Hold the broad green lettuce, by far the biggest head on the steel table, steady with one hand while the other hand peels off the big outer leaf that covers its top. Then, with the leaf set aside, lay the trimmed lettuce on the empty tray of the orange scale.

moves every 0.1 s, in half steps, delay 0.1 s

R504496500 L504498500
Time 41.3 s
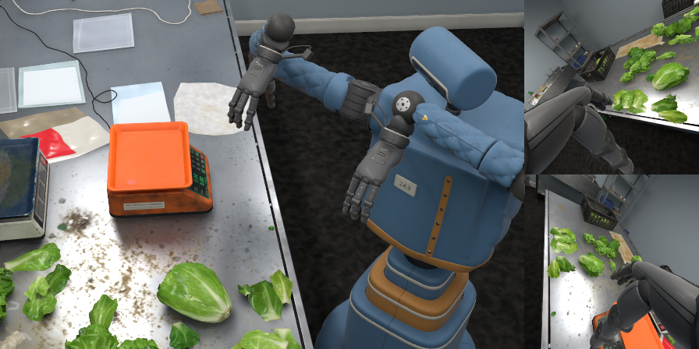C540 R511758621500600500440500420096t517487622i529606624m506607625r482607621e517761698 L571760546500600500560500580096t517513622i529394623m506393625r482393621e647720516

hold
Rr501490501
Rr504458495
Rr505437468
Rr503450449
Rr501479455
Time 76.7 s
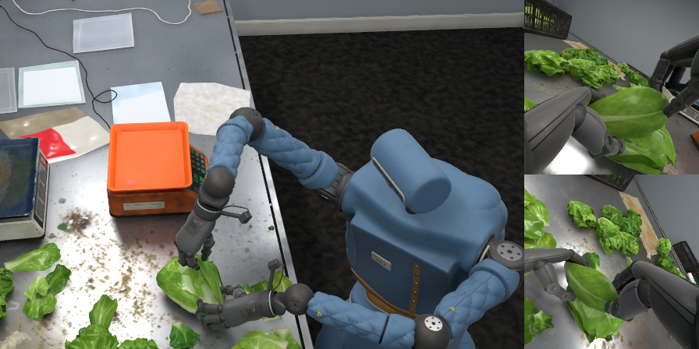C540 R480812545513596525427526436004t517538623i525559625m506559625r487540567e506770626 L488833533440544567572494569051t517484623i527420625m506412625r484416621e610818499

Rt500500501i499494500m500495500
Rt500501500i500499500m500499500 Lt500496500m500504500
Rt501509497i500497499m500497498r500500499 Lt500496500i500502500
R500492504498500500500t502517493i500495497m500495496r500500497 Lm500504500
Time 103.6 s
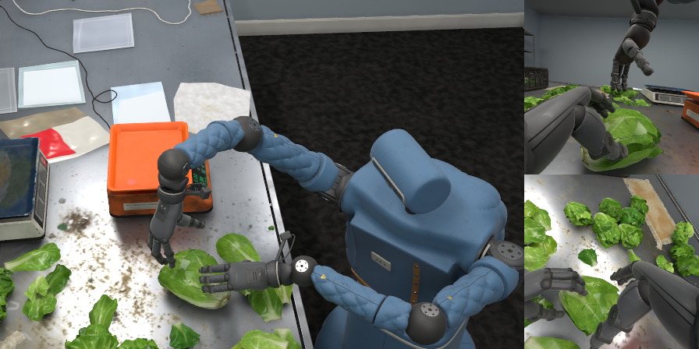C540 R470806551538589526437545437096t517487622i529604624m506607625r482607621e505772620 L489827548434559546574539555061t517494624i527415625m506416625r484414621e608812502

Lt500497500i500504500m500505500
Lt500497500i500504500m500505500
Lt500497500i500505500m500505500
Lt500496500i500505500m500505500
Lt500496500i499506500m500505500
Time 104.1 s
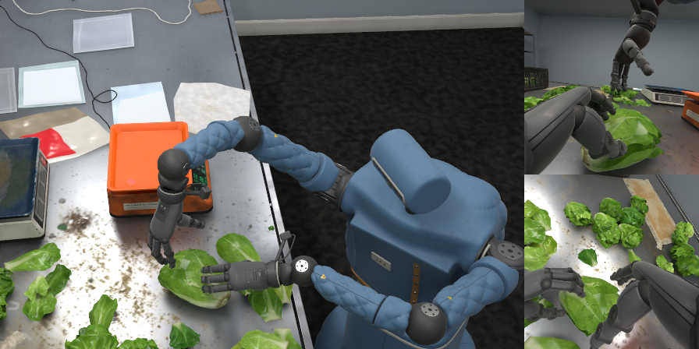C540 R470806551538589526437545437096t517487622i529604624m506607625r482607621e505772620 L489827548434559546574539555052t517490624i526421625m506421625r484413621e608812502

Lt500496500i499506500m500506500
Lt500496500i499507500m500506500
Lt500496500i499507500m500506500
Lt500496499i499507499m500507499
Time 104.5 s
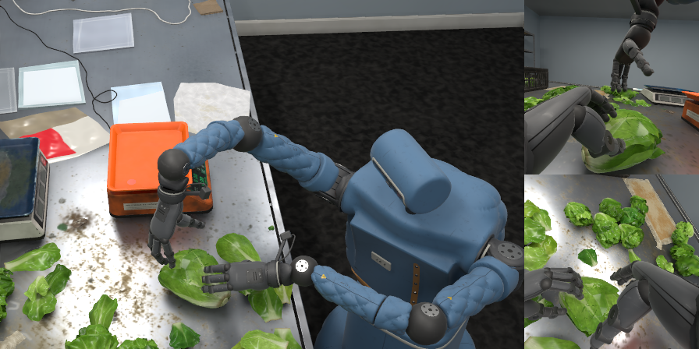C540 R470806551538589526437545437096t517487622i529604624m506607625r482607621e505772620 L489826548434559546574539555040t517485624i526429625m506426625r484413621e608812502

Lt500496499i499507499m500507499
Lt500496500i499506500m500507499
Lt500497500
L504500502t500497500i500505500m500506500
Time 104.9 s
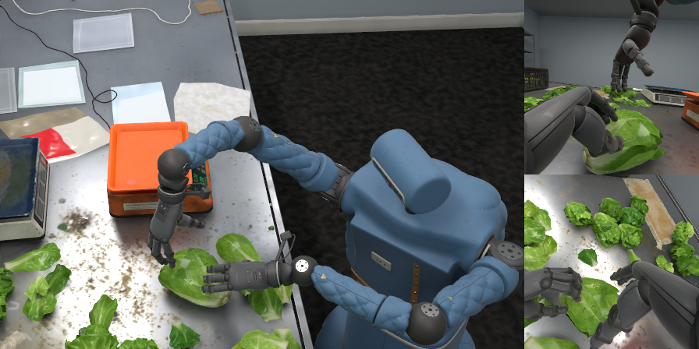C540 R470806551538589526437545437096t517487622i529604624m506607625r482607621e505772620 L489826548434559546574539555029t517480623i525438625m506431625r484413621e608812502

Lt500496500i499506500m500506500
Li499506499m500506499
Lt500496500i499506500m500507499
Lt500496500m500507499
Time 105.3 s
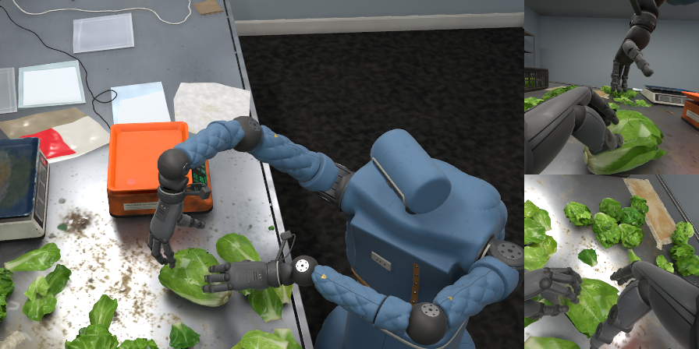C540 R470806551538589526437545437096t517487622i529604624m506607625r482607621e505772620 L490826548434559546574539555019t517476623i524445625m506435625r484413621e608812502

Lt500501500
Rt500497499i501506498m500502499 Lm500507499
Rt500490495i502514493m500508496r500504498
Rt500482490i502519488m500516490r499512493 Lm500506499
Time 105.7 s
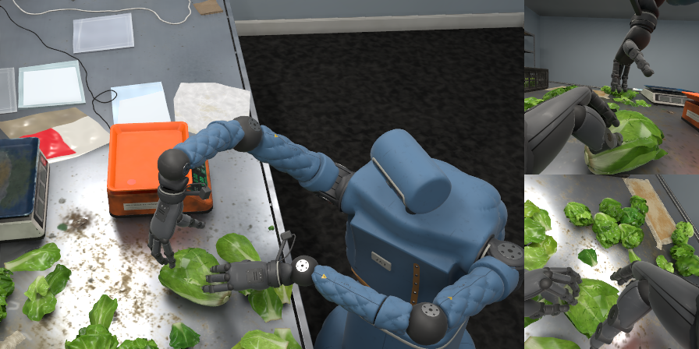C540 R470806551538589526437545437096t517487622i529605624m506607625r482607621e504772620 L490826548434559546574539555015t517475624i524448625m506439625r484413621e608812502

Rt500481488i502519487m500516489r498515490 Lm500506500
Rt500487490i502514488m500515488r498515489 Lm500506500
Rt500493493i501508492m500510491 Lm500507499
Rr499508493 Lt500496499i500502499m500503498
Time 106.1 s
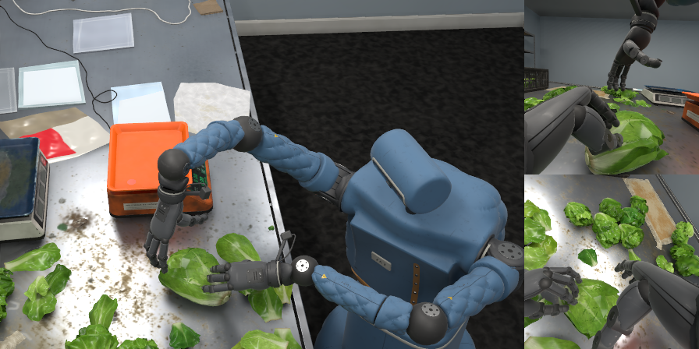C540 R470806551538589526437545437096t517466610i531627610m506626612r480622611e504772620 L490826547434559546574539555014t517476624i524448625m506443626r484413621e608812502

Rm500502498r499505495 Lt500492499i500504498m500503498r500501500
Rt500502501i500497502m500498502r500497503 L504502502t500490498i500505498
Rt500506506i499491507m500492507r501489509 L511490495t500502502i501491503m500492502r500496500
R504498500t500511509i499488510m500488510r501488509 L520476486t499526503i503466505m500475504r499489500
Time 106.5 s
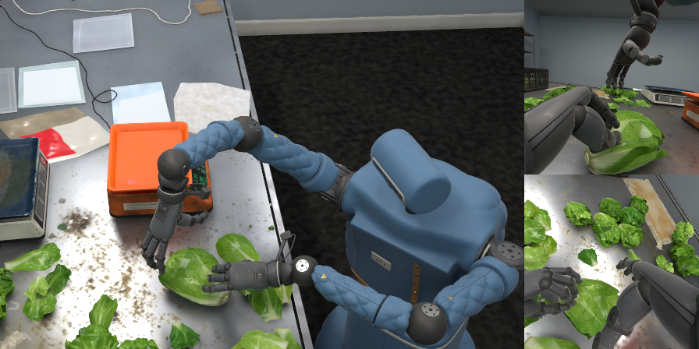C540 R470806551538589526437545437096t517465607i532629607m506631608r480629606e504772620 L490826548434559546574539555004t517469622i524452623m506445625r484414621e608812502

R503512494509496495500t500512508i499489508m500488509r501494504 L527468477509496493500t500542500i505451502m500454501r499485500
R501530488515492490500t500504503i499496503m500495504r501495503 L529476475518492488500t500536497i504456497m500463499r499485500
R502536486515492490500i500496503m500495503e489536440 L521488478518492488500i503474495r499490499
R501526490511494493500m500497502e486542454 L514496486511494489500m500489497
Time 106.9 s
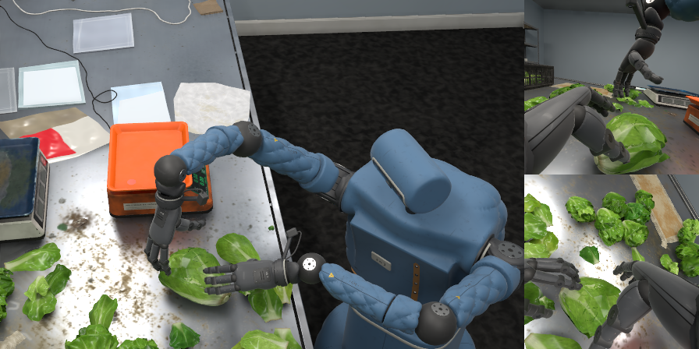C540 R470809550541586532441551438096t517476616i530617617m506618618r481617614e504774614 L494822543435559548574532560085t517506624i528405627m506404627r482398622e612807499

R501520494509496495500t500501500r500499501e485546460 L511496493509494491500
R503522494511494495500t500503501e485554458 L509496493509494491500
R503524494511496495500t500501501i500498501e483560456 L509498491509494491500
R502534496509496495500t500499500i500499500e484554466 L512498487513494490500e508488497
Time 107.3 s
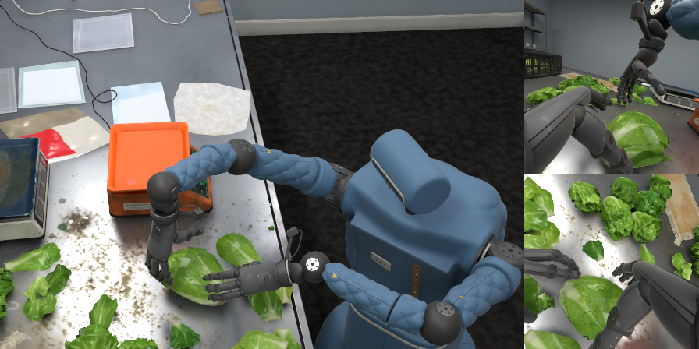C540 R469815548543581541446559440096t517476617i530614619m506615620r481615616e501783607 L496821541437560550573521565096t517513622i529396624m506393624r482393621e614805498

R502548498507496495500t500501500i500499500e488544480 L516498484518492486500
R504550500504498497500t500507503i500496502m500498501 L516496482518490486500
R506546501t500513505i500493503m500495501 L514498486518490488500
R506536501t500515505i500492503m500495501 L509498491511494491500
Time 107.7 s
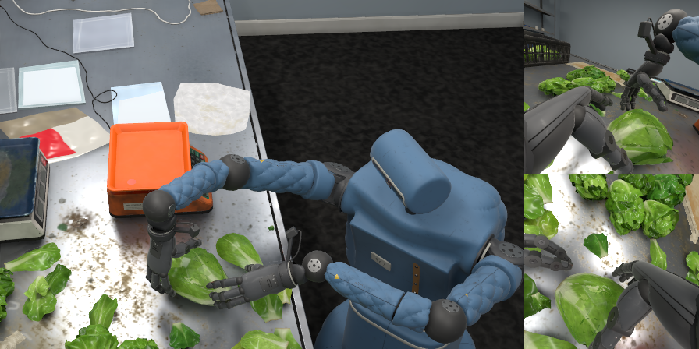C540 R469823548545577546450564442096t517477617i530613619m506615620r481615616e497792604 L498822538440559553570508571096t517513622i529396624m506393624r482393621e616802497

R506528503t500495498i500503499m500501500r500499501
R504516500t500491496i501507497m500504499r500501500
Rm500504499r500501500
hold
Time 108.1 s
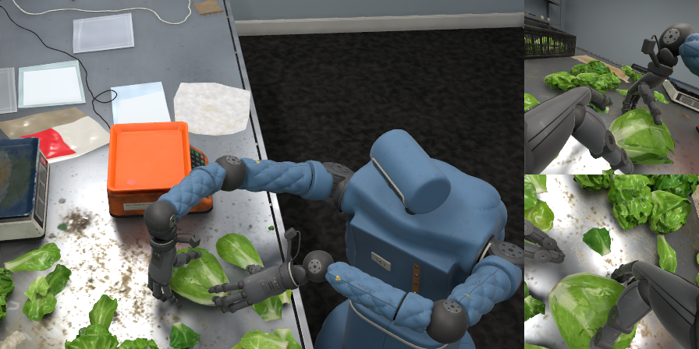C540 R469831548545577546450564442096t517482619i530611620m506613621r481615617e495795607 L500822536441559555568500573096t517513622i529396624m506393624r482393621e616802496

hold
Rr500499500
hold
R506498503
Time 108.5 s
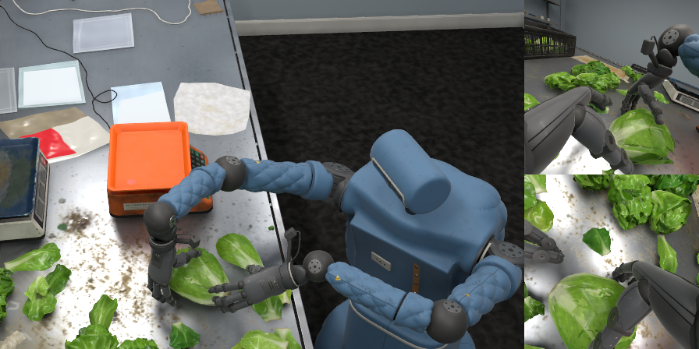C540 R469831548545577546450564442096t517479618i530614619m506615620r481615617e495795607 L500822536441559555568500573096t517513622i529396624m506393624r482393621e616802496

R511500507
R515502512500502500500
R516502516
R516500518
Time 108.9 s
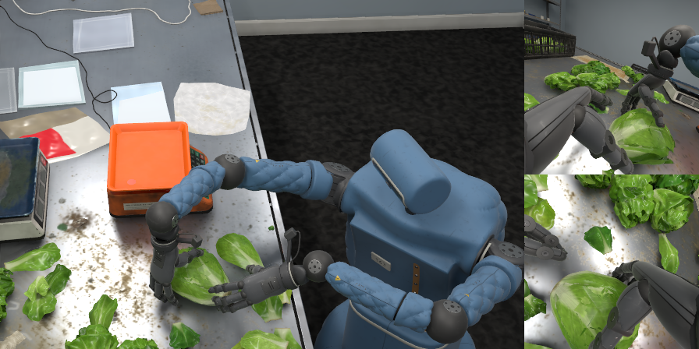C540 R471832549545577546449564442096t517479617i530614619m506615620r481614617e494795610 L500822536441559555568500573096t517513622i529396624m506393624r482393621e616802496

R518498516
R516496516 L504498500
R514494514
R511490509
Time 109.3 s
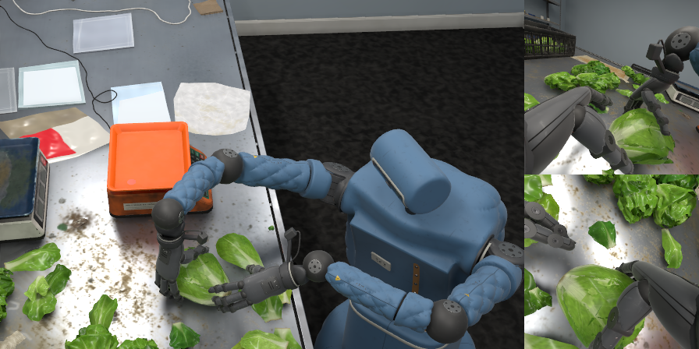C540 R473832552545577545449564442096t517479617i530614619m506615620r481615616e493795615 L500822536441559555568500573096t517513622i529396624m506393624r482393621e616802496

R511482509500500502500
R511476511498500504500
R513472512496500503500
R515470512495500505500
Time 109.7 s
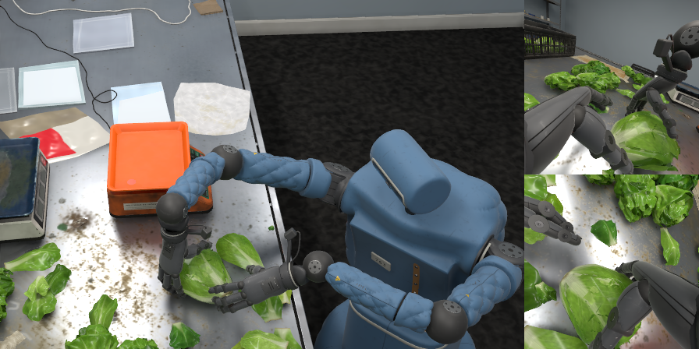C540 R475830554544578545448563442096t517479617i530614619m506615620r481615616e493794619 L500822536441559555568500573096t517513622i529396624m506393624r482393621e616802496

R516468514495500505500
R516470516494500503500
R514472514496500503500
R511480511498500504500
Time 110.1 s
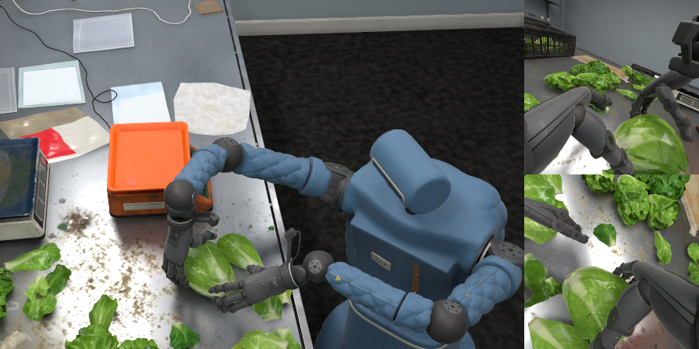C540 R478824557542581542447559439096t517479617i530614619m506616620r481615617e493792624 L500822536441559555568500573096t517513622i529396624m506393624r482393621e616802496

R507488505
hold
hold
hold
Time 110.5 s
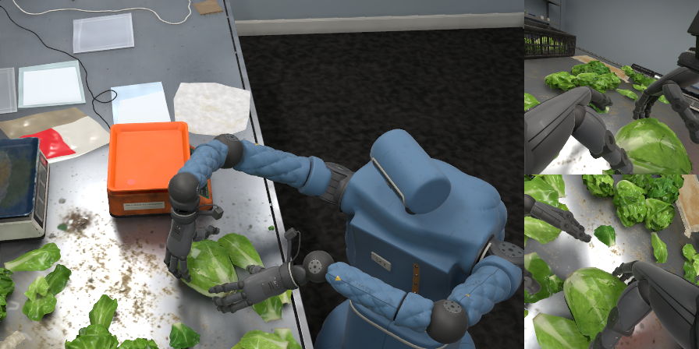C540 R479822558540582541446557439096t517479617i530614619m506615620r481615617e493791626 L500822536441559555568500573096t517513622i529396624m506393624r482393621e616802496

hold
R504496500
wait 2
R498476498493510505500t500496498i500504497m500504497r500504497
R496456498488520513500t500491495i501509493m500509493r499509494
R498450500484524518500t500486491i502514489m500512491r499510493
R500458504481522520500t500486490i501512490m500512490r499512490
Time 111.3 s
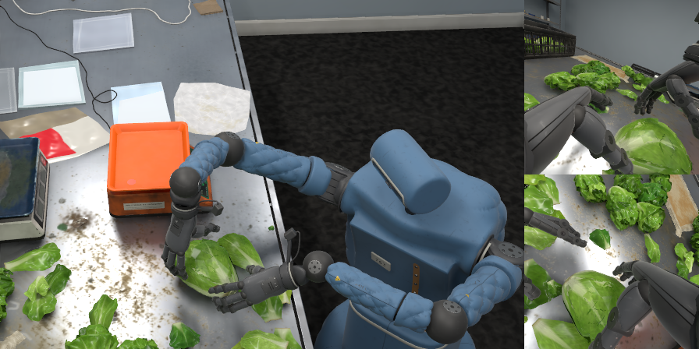C540 R478817558540585534439552441096t517477617i530618616m506619617r481619614e494789627 L500822536441559555568500573096t517513622i529396624m506393624r482393621e616802496

R506480513479512524500i501507494r499508493
R516504520479504526500t499485490m500504497
R521526525478498528500
R523540525479494526500
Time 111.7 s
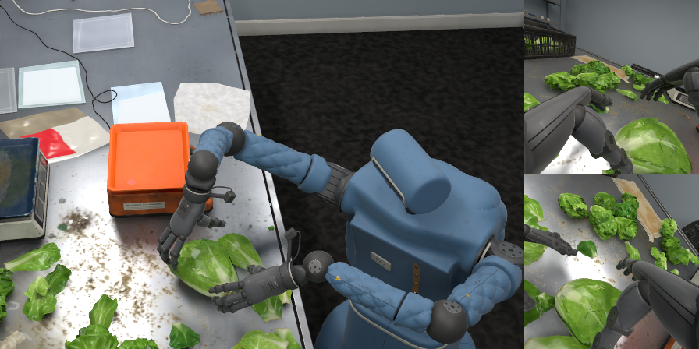C540 R478814559527595517426532441096t517469613i532629606m506631607r480630605e494790638 L500822536441559555568500573096t517513622i529396624m506393624r482393621e616802496

R518554518486496516500t500498497
R511562509493498507500t500499499
R506562503
R504556502
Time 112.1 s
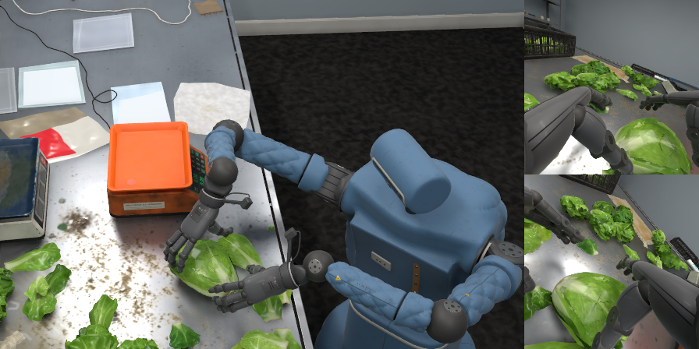C540 R481826563513599506424514436096t517464607i532630606m506631608r480630604e493798651 L500822536441559555568500573096t517513622i529396624m506393624r482393621e616802496

R502544502500500500500
R502532500
R502514500
R504502500
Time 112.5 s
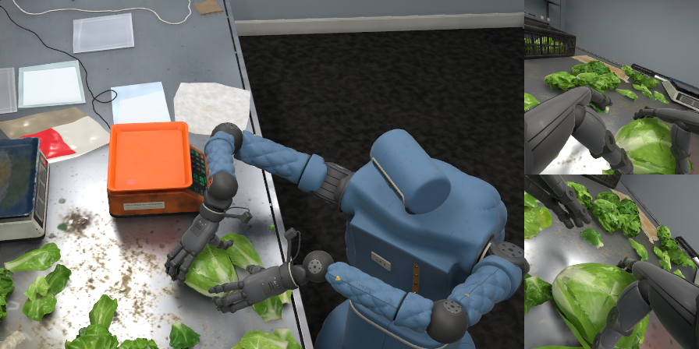C540 R481836563513599506424514436096t517463606i532630606m506631608r480630604e493802653 L500822536441559555568500573096t517513622i529396624m506393624r482393621e616802496

hold
hold
R502498500
Ri500498503m500497503r500497503
Ri499495505m500494505r501495505
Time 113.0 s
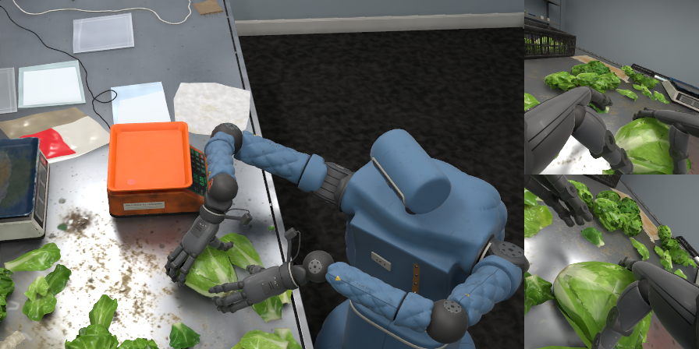C540 R481837563513599507424514436096t517463606i532630606m506631608r480630604e493802653 L500822536441559555568500573096t517513622i529396624m506393624r482393621e616802496

Rr501494505
Ri499494505m500494505r500500499
Ri500499501m500495504
Rm500494504r500501499
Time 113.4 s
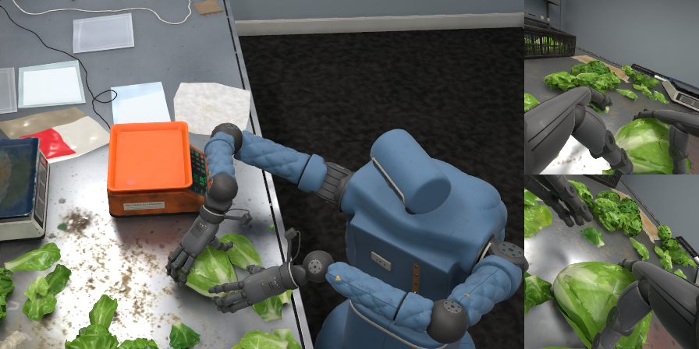C540 R481837563513599506424514436096t517463606i531625611m506625613r480628607e493802653 L500822536441559555568500573096t517513622i529396624m506393624r482393621e616802496

Rt500502501i500496502m500499500
Rt499507505i499492504m500498500r500499501
Rt499512508i499490505m500496500r500497501
Rt499514509i500490505m500495501r500497502
Ri500490505
Rt500512508i500490505m500496502r500499501
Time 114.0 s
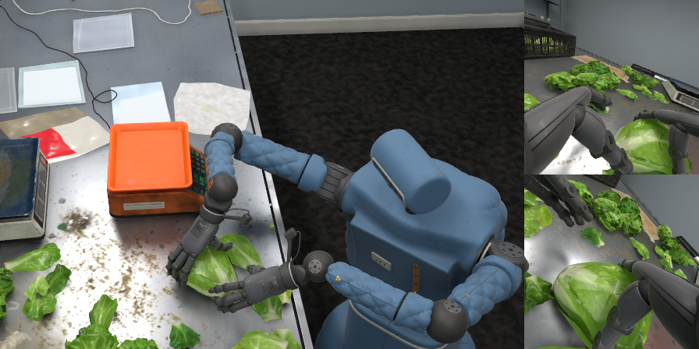C540 R481837563514599507424515436096t516466608i531622613m506621615r480627607e493802653 L500822536441559555568500573096t517513622i529396624m506393624r482393621e616802496

Ri500491505r500498501
Ri500491504r500498501
Rt500513507i500489506m500494503
R502498498
R496498485498496502500e494504483
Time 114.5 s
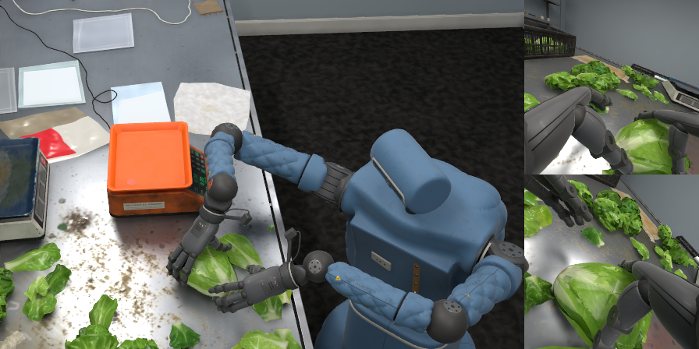C540 R481837563514599507424515436096t516468611i531620614m506619617r480625608e493802653 L500822536441559555568500573096t517513622i529396624m506393624r482393621e616802496

R490500470498492502500
R487500462500488502500
R485500458500488502500
R485500456500488502500
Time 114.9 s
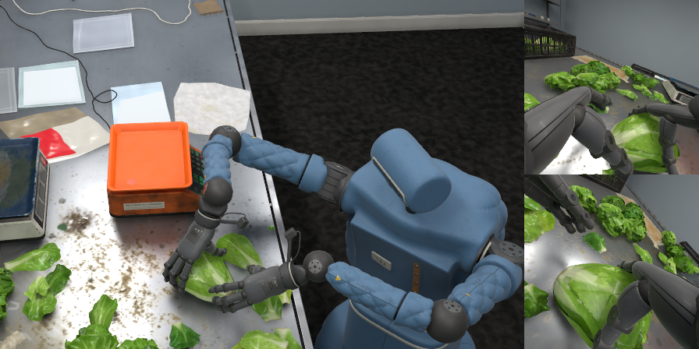C540 R479837558513599507428514432096t516469611i531619615m506618617r480625608e492801649 L500822537441559555568500573096t517513622i529396624m506393624r482393621e616802496

R485500458500488502500t502510506i500490504
R487500462498490502500
R490500469498492502500
R496498481493494505500
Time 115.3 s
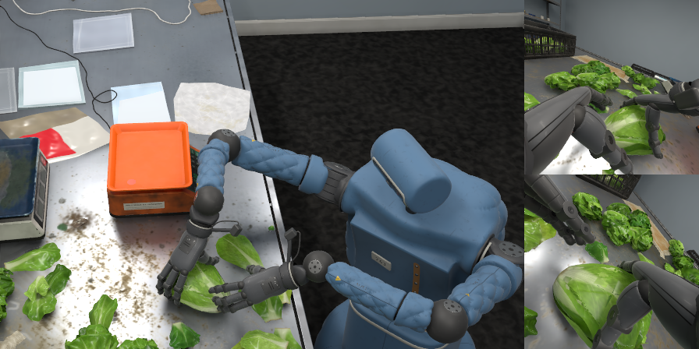C540 R475837549512599508434514427096t517469611i530618615m506617618r480625608e491799641 L500822536441559555568500573096t517513622i529396624m506393624r482393621e616802496

R502496496489498509500
R507492507482500514500
R509490511477500519500
R510490513473500523500
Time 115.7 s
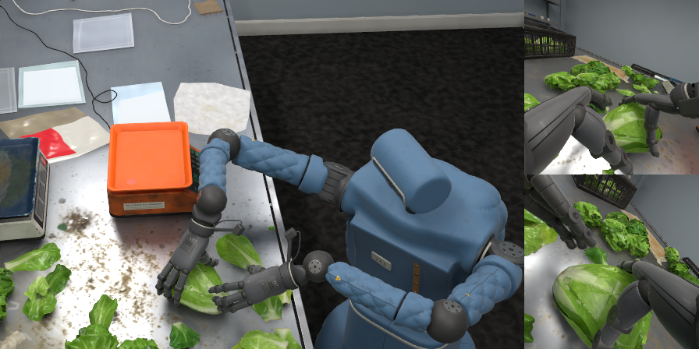C540 R475836548505600500435504424096t517469611i530618616m506617618r480625608e491800643 L500822536441559555568500573096t517513622i529396624m506393624r482393621e616802496

R512490514471500523500t499510505i500492504m499497501
R514492514471500525500i500492504m499497501
R512492516469500524500i500491504m499497501
R512494516469500524500t499510505i501491504m499497501
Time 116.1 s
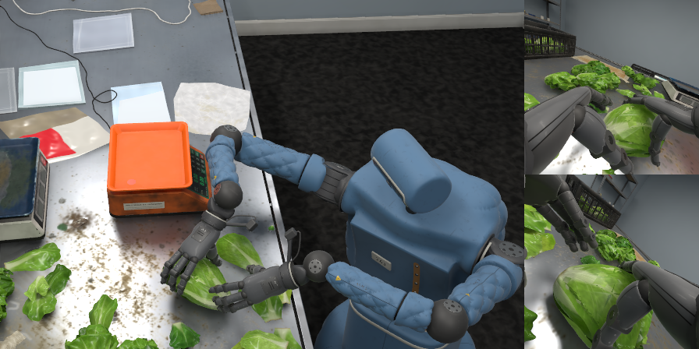C540 R477833550489597481437478426096t518469611i530619616m506617618r480625608e492805654 L500822536441559555568500573096t517513622i529396624m506393624r482393621e616802496

R512496514471500523500i501491504m499496501
R513498512475498521500i501491504m499496501
R509500511478498517500t499509505i501491504m499496501
R505500507487500510500i501491504m499496501
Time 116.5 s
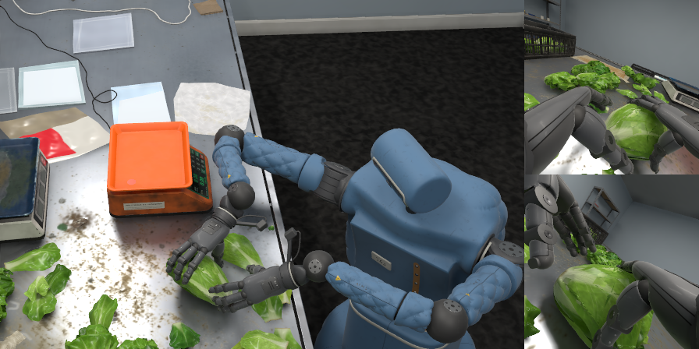C540 R479832552474589462442455432096t517468611i530619616m506617618r480625608e495812663 L500822537441559555568500573096t517513622i529396624m506393624r482393621e616802496

Ri501491504m499496501
R500500500498500502500i501491504m499496501
Ri501491504m499496501
Ri501491504m499496501
Ri501491504m499496501 L500500500500500498500
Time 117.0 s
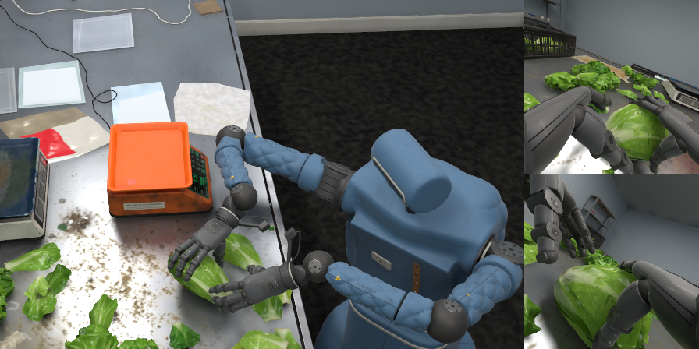C540 R479832552472587459443450434096t517469611i530619616m506617618r480625608e496814666 L500822536441559555568500573096t517513622i529396624m506393624r482393621e616802496

Ri501491504m499496501 L490514503495504489500
Ri501491504m499496501 L477530507488508480500
Rt499508504i501491504m499496501 L470536510485510476500
Ri501491504m499496502 L470536512487508476500
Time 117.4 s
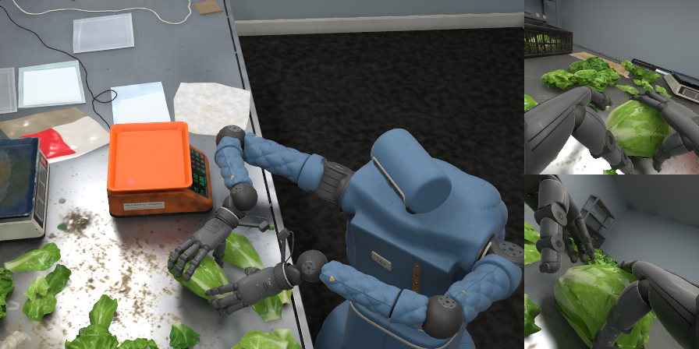C540 R479832552472587459443450434096t517469611i530619616m506617618r480625608e496814666 L497826537447565554570497571096t517513622i529396624m506393624r482393621e613802500

Ri501491504m499496502 L474530517492506485500
Ri501491504m499495501 L475522521495502491500
Ri501491504m499495501 L477514519
Ri501491504m498496501 L482508518
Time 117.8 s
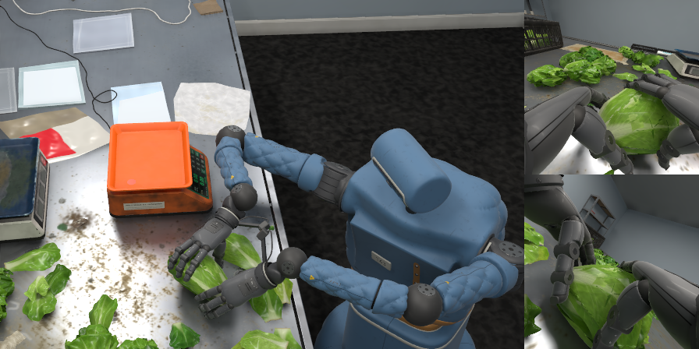C540 R479832552472587459443450434096t516468611i530619616m506617618r480625608e496814666 L491833540459575552573493568096t517513622i529396624m506393624r482393621e604804509

Ri501491504m498496501 L493502511500500502500
Rt500508504i501491504m498496501 L499498506i500498499
Ri501491504m498496501
Ri502491504m498496502
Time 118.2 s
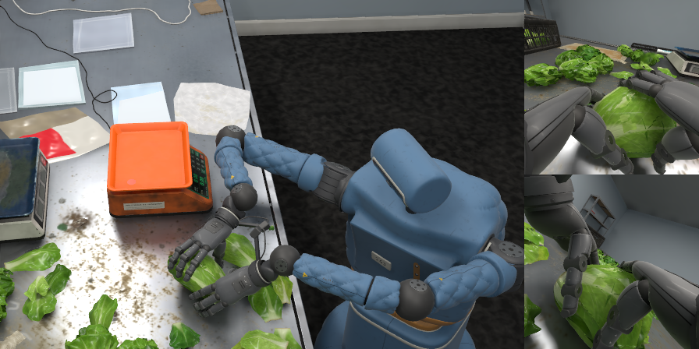C540 R479832552471587459443450434096t516468610i530619616m506617618r480625608e496814666 L488835542459575551573493568096t517513622i529395624m506393624r482393621e602805513

Ri502491504m498496502 L504498502t501494502m500504501r500503501
Ri502491504m498496501 Lt500498501i500499500r500504501
Ri502491504m498496501 Lm500504501
Ri502491504m498496501 Lm500504501r500504501
Ri502491504m498496501 Lt500501500r500504501
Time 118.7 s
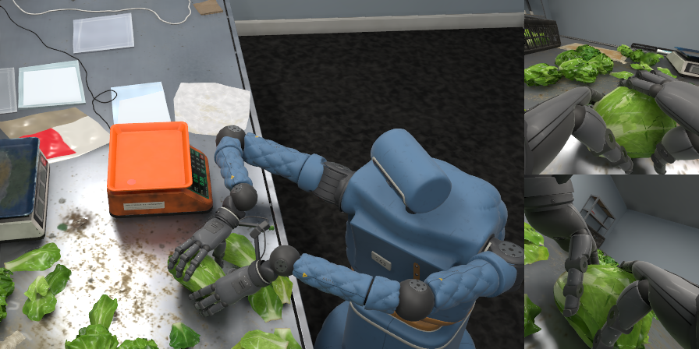C540 R479832552471586459444450434096t516468610i530619616m506617618r480625608e496814666 L488835543459575551573493568096t517511623i529394624m506397625r482396622e601805513

Ri502491504m498496501 Lm500504500r500504501
Ri502491504m498496501 Lm500504500r500503501
Ri502491504m498496501 Lt500499500m500504500r500503500
Ri502491504m498496501 Lm500504500
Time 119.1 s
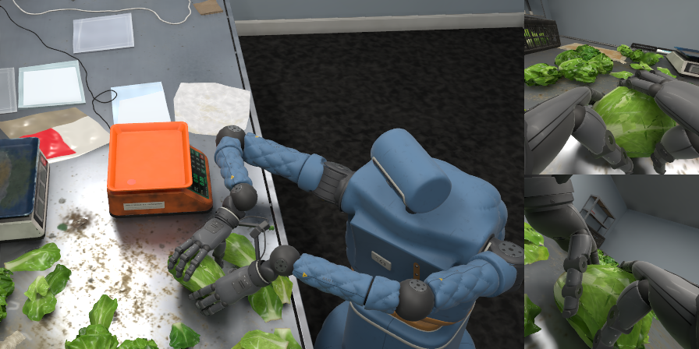C540 R479832552472587459443450434096t516468610i530619616m506617618r480625608e496814666 L488835543459575551573493568096t517511622i529394623m506403626r483402623e601805513

Ri502491504m498496501 Lt501497501m500504500
Rt501509505i502491504m498496501 Lt501495501m500504500r500501500
Ri502491504m498496501 Lm500504500r500502500
Ri502491504m497496501 Lm500504500
Rt500506504i502493503m498497501 Lt500499500i500499500m500504500
